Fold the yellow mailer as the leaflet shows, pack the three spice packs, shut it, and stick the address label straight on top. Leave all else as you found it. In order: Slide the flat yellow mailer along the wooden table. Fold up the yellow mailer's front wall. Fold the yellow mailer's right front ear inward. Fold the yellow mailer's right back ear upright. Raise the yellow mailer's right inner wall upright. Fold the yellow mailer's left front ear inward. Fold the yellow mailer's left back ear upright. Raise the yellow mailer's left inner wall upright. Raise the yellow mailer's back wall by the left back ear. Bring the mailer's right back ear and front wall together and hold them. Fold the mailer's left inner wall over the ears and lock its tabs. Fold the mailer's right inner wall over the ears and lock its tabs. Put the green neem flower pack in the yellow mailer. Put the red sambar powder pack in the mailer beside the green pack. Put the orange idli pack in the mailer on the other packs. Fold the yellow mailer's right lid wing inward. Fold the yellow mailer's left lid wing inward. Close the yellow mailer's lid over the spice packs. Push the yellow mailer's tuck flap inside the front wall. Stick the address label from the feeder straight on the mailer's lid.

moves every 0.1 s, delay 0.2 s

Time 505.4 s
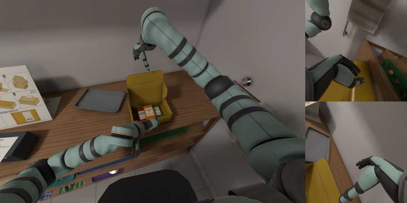C550 R488568367507599514440493580080t513489603i518589604m503589606e559564317 L503623314511588547416534457013t513473604i517448605m504448605e412608259 E490545

R500517504 L499505504501500500500
hold
R500499498501500501500
hold
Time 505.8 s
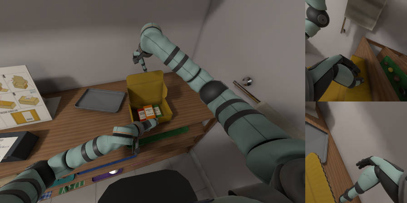C550 R486578373507599515440492580080t513489603i518589604m503589606e556568316 L502628317511587548416534457013t513473604i517448605m504448605e411608258 E490545

hold
hold
hold
R501500500
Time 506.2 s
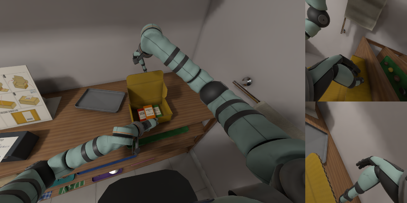C550 R486578373506599515440491580080t513489603i518589604m503589606e556569316 L502628318511587548416534457013t513473604i517448605m504448605e411608258 E490545

hold
hold
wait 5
R504501486499500499500
R507504474498500499500
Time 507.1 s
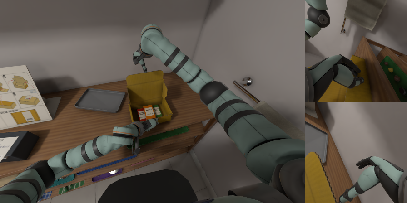C550 R486579373506599515440491579080t513489603i518589604m503589606e556569316 L502628317511587548416534457013t513473604i517448605m504448605e411608258 E490545

R508506470498500499500
R509508471497500498500
R508512473496500497500
R507516475496500497500t500499500
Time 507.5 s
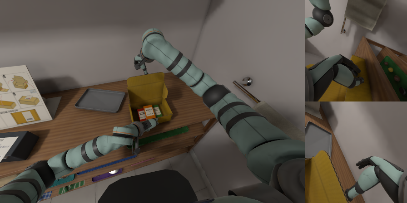C550 R488581365507599514440493580080t513490603i518589604m503589606e560572315 L502628317511587548416534457013t513473604i517448605m504448605e411608258 E490545

R506520478494500496500
R505522481492500494500
R504525484490500493500
R503526487489500492500t501498499 L500499498
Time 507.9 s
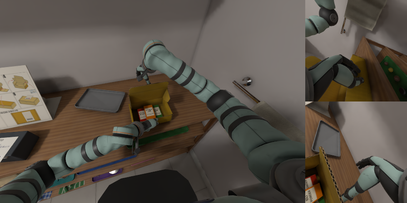C550 R492588354512599508440501580080t512491604i518589604m503589606e565577313 L502628317511587548416534457013t513473604i517448605m504448605e411608258 E490545

R502526491488500491500 L502498493
R501525495487500490500 L504496487
R501525498487500491500 L505495484499500500500
R501524499487502493500t501507503 L505495485498500499500
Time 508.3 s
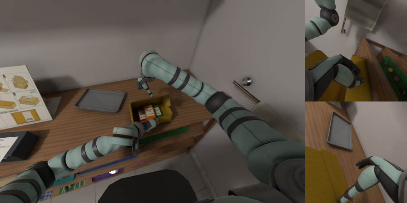C550 R493600348524597491441522578080t512486602i518589604m503589606e563578313 L502628316511587548416534457013t513473604i517448605m504448605e411609257 E490545

R501518501488506496500t501508503 L504495486497501498500
R501512502490510500500t501507503e491503499 L504494485496502498500
R502509502491513502500t501506502e494504499 L504494485496502498500
R502509501490513502500t502506502 L505494485496502498500
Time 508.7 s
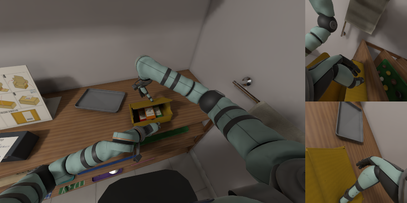C550 R494610348534589471448544573080t512487602i518589604m503589606e557577313 L504626310513588545417534457013t513473604i517448605m504448605e412611255 E490545

R502509502490513502500 L505493485496502498500
R502509502491513502500 L504493485495502498500
R502509502491513502500 L504494485495502498500
R502509501492512503500t502503501 L504493487495502498500
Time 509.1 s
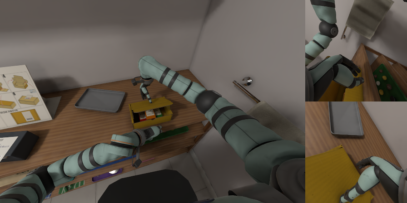C550 R494614348524583450462555574080t512491603i518589604m503589606e554577313 L506624303517590539416534457013t513473604i517448605m504448605e412611255 E490545

R502508498502507504500t502503501 L502489494492503500500
R502505494512502506500 L500485501489504502500
R502505493517500507500 L499483503488504502500
R502505493518500507500 L499482504488504502500
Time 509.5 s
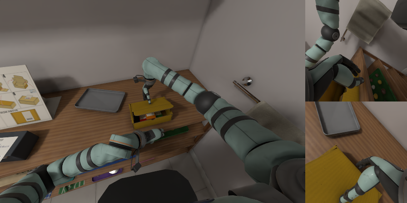C550 R495618349512579440471560574080t513489603i518589604m503589606e555579313 L508621298520593530416532457013t513473604i517448605m504448605e413610257 E490545

R502505493518500506500 L499482504487504502500
R501505493516500506500t501503501 L499483503488504502500
R500502495510500504500 L499489502493503501500
L500496500498501501500
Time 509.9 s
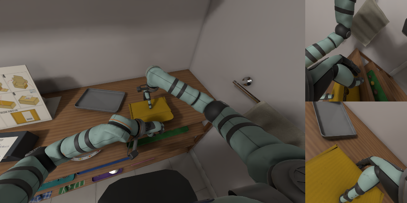C550 R495621347503593462467537587080t514490603i518589604m503589606e566587308 L507614300518598511412521457013t513473604i517448605m504448605e411600269 E490545

hold
Rt501500500
hold
hold
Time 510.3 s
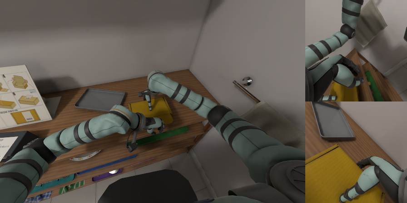C550 R495622346500595470465528590080t513491604i518589604m503589606e568590306 L507611300517599504411517458013t513473604i517448605m504448605e412596273 E490545

R500499498501500500500
L499499498
hold
hold
R500499499
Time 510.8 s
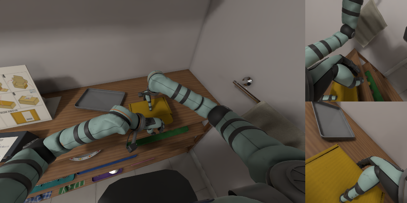C550 R495622346500596470465528590080t513491604i518589604m503589606e569590306 L507611300517598504411517458013t513473604i517448605m504448605e411596272 E490545

Rt501500499
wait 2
Rt501501500
Rt501503501
Rt501504501
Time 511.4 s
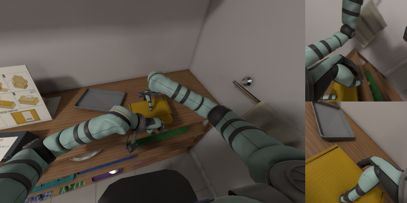C550 R495622346500596471465528590080t513491603i518589604m503589606e569590306 L507611300517598504411517458013t513473604i517448605m504448605e411596272 E490545

Rt501505501
Rt501504501
hold
Rt501502500
hold
hold
hold
hold
hold
Rt500502500
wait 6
Rt499501501
hold
hold
hold
hold
Rt500501500
hold
hold
hold
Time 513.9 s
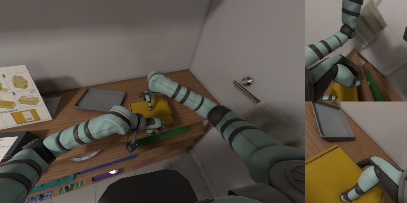C550 R495622346500596471465528590080t513493603i518589604m503589606e569590306 L507611300517598504411517458013t513473604i517448605m504448605e411596272 E490545

Rt500501499
hold
hold
hold
R500499499
hold
hold
Rt499501501
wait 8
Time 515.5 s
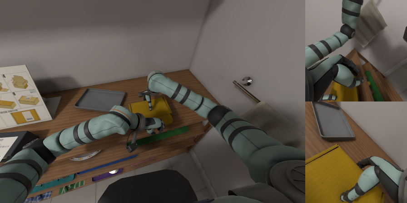C550 R495622346500596471465528590080t513493603i518589604m503589606e569590306 L507611300517598504411517458013t513473604i517448605m504448605e411596272 E490545

hold
hold
hold
hold
hold
hold
hold
hold
Rt500501500
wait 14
L497498511
R501499498500500500500 L494500522
R501499498499500500500 L493510520500501500500e499503497
R501499498 L495518512
R501498498500501500500 L498520504501500500500
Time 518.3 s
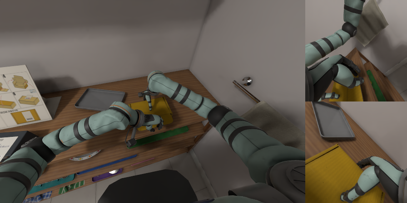C550 R495622346500596470465528590080t513494603i518589604m503589606e569590306 L506612305517599504411517458013t513473604i517448605m504448605e411594273 E490545

L500518500502499501500
Rt499497501 L501517498503499501500
Rt499496500 L501518498503499501500
Rt500496500 L500519499503499502500
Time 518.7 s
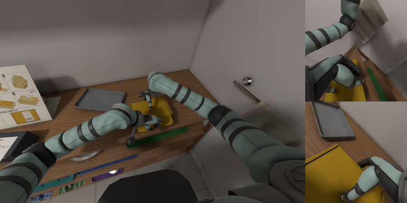C550 R496622346500595470466529590080t513494603i518589604m503589606e569590306 L504620308516599505410517459013t513473604i517448605m504448605e411599269 E490545

L499520499503499502500
L500521499505499502500m499498501
L500521499507499503500m499498502
Rt500502501 L500513499
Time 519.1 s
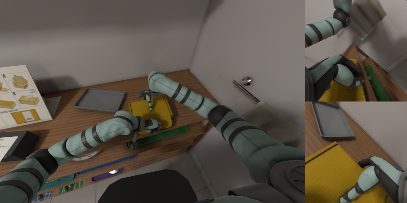C550 R496622346500595470466529590080t513488603i518589604m503589606e569590306 L505628308514598510411517459012t513473604i517448605m504449604e412603266 E490545

R500498499499500500500 L500503500m500498502
R500496500495500498500 L498498505
R499495502490500496500 L497495510
R498495503488500496500 L496492513
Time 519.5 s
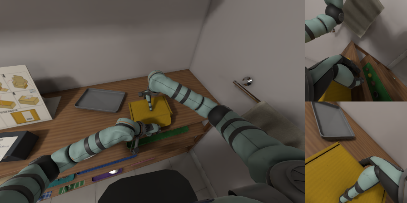C550 R496622346500595469466529589080t513490603i518590604m503590605e569590306 L505634308512598516410518459013t513473604i517448605m503447606e413607262 E490545

R499495502489500496500i499495502m500495501 L495489514
R500494501488499495500m500493501 L495487513m499500499
R500494501488500495500i499492503m500492501 L496485512
R499495502488500495500m500492502 L497484510
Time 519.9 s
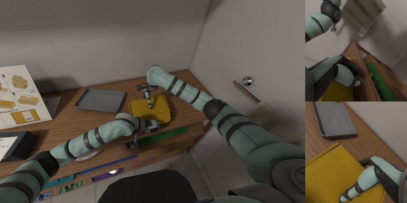C550 R495620347506589454468545584080t513490603i518594602m503595604e563584309 L503632313512598516410517460014t513473604i517448605m504447606e412604265 E490545

R499495502487500495500i499493502m500492501 L497484508
R499495503489500496500 L498483506m499500500
R500496502492500497500i500495501 L498482505m499501500e501493507
R500496500494500498500 L498485507
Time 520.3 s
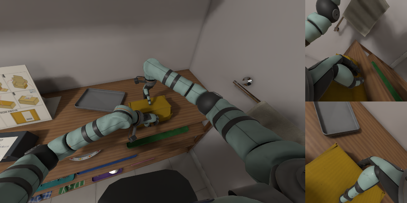C550 R495618348512578438472563573080t513490603i518589604m503590605e555578313 L502626317512598516410517459013t513473604i517448605m504447605e412600269 E490545

R500496500496500498500m501496501 L497487509
Ri500496501m501497501 L498492506
Rt499499500i500495501 L499496502
Ri500495501m500498501
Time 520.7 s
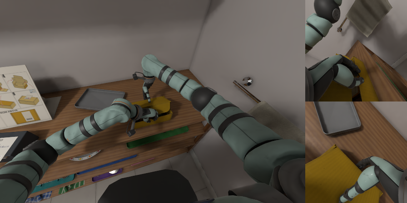C550 R495617349515570431475571566080t513490603i518587604m503588605e549574314 L501620320512598516410517459013t513473604i517448605m503448605e411596272 E490545

Ri500494502m500499501
Ri499494501
Ri499493502m499500500
Ri499493501
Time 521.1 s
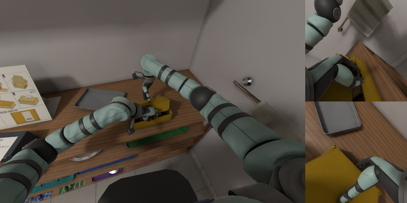C550 R495617349515570430475571566080t513489603i518585605m504587606e548573314 L501620321512598516410517459013t513473604i517448605m503448605e411596272 E490545

Rt499501500i500493501m500502499
R501499498501500501500i500492501 L500498500501499501500
R501500497506500503500 L500498500502499501500
R502501497512500504500i500492502m500501500e518516495 L500498500503499501500
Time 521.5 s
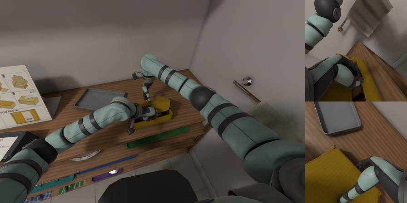C550 R495617349515570431475571566080t513489603i517583605m503588606e548574314 L501620321511598516410517459013t513473604i517448605m503448605e411596272 E490545

R502502495513500504500t499503501 L501497500503499501500
R502503494511500504500i500494501 L501496499503499501500m500499499
R502503495509500504500t499504501
R502503495509500504500 L500496499502500501500
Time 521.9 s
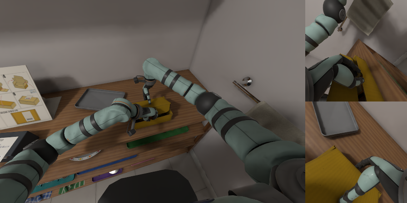C550 R495618349511581443471558576080t513487602i517580606m504590605e555579313 L501620321509597520411517459013t513473604i517448605m503449605e412597272 E490545

R502505494512500505500t500505502i500496501 L501493495500500500500
R502506493515500505500t500506502 L503489489497500499500m499498501
R502507492516500506500 L505485482
R503506493515500506500t500506501i500497500 L507483477
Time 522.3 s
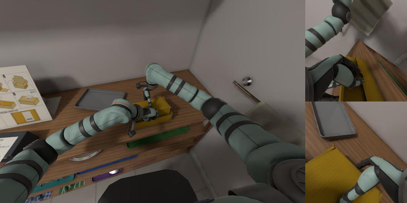C550 R495620348505590457468542585080t513487602i517579607m504590605e562584310 L501618320509597521410517459013t513473604i517448605m504448604e412597272 E490545

R502504494512500504500i500499500 L506485481m500500501
R501504496509500503500i500499500 L504488487m501501500
R501504497508499503500t499503500i500499500 L503489490
R501503497507499503500i500499500 L502489491
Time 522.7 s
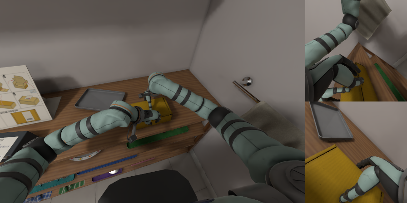C550 R495623347498597476466522591080t513491603i517579606m504590605e569591305 L503612312509598520411517459014t513473604i517448605m503447606e412595273 E490545

R501502497504500502500 L501493494
Ri500499500
Ri500499500
Rt500502500
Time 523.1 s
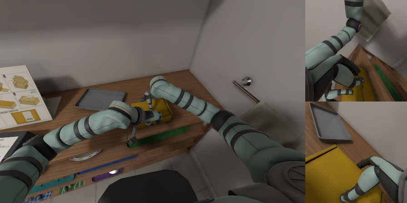C550 R495623347495598482465515592080t513492603i517580606m504590605e572594303 L504609309509598520411517459013t513473604i517448605m504448605e412594275 E490545

hold
L501498499
Rt500503501
hold
hold
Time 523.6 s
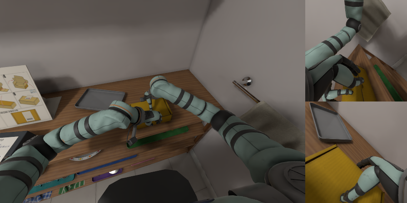C550 R495623347495598482465515592080t513492603i517580606m504590605e572594303 L504609309509598520411517459013t513473604i517448605m504448605e412594275 E490545

R500497501
R501490503t500502500
R507478503i500503500
R513469501t500497500i500508499
R516466500t500496500i500509498
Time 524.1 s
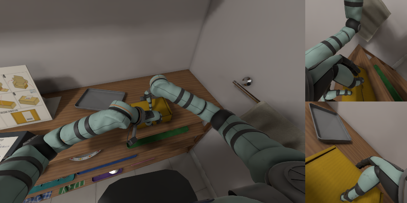C550 R495621348495598482465515592078t513494603i517579606m504590605e572593304 L504609309509598519411517459013t513473604i517448605m504448605e412594275 E490545

R516468501t500496500
R510480500
hold
hold
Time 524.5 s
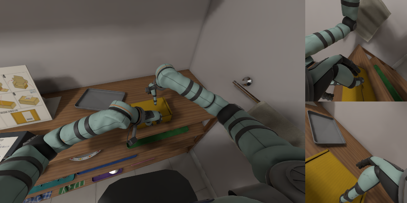C550 R502608349495598484465513593080t513490603i517588605m504590605e577586306 L504609309509598519411517459013t513473604i517448605m504448605e412594275 E490545

hold
R500498499
hold
B497497503
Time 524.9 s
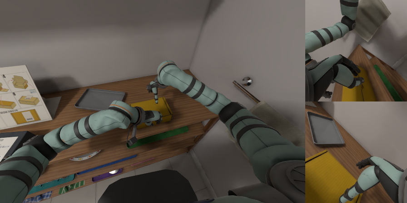C550 R503607349495598483465514593080t513489603i517589604m504590605e578586306 L504609309509598519411517459013t513473604i517448605m504448605e412594275 E490545

B489490513
B479480525
B470471536
B463465544
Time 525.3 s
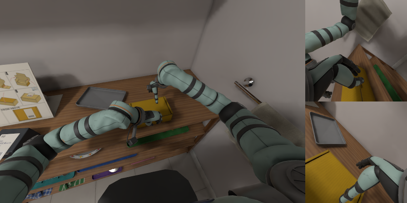C550 R503607348495598483465514592080t513489603i517589604m504590605e580585305 L505609308510598519411517459013t513473604i517448605m504448605e413594275 E490545

B460461548
B461461547
B465465543
B471472535
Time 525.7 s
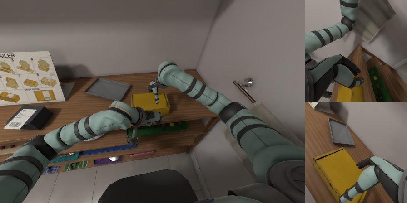C550 R503606349495599484465513593080t513489603i517589604m504590605e577586308 L504609309509598520410517459013t513473604i517448605m504448605e411594279 E490545

B480482523
B491492510
hold
hold
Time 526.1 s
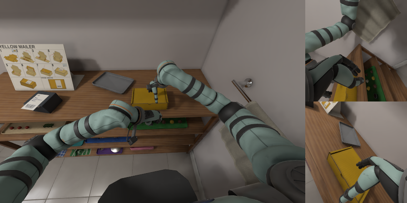C550 R502606349494598484465513593080t513489603i517589604m504590605e575586308 L503609310509598520410517459013t513473604i517448605m504448605e410594277 E490545

hold
hold
hold
hold
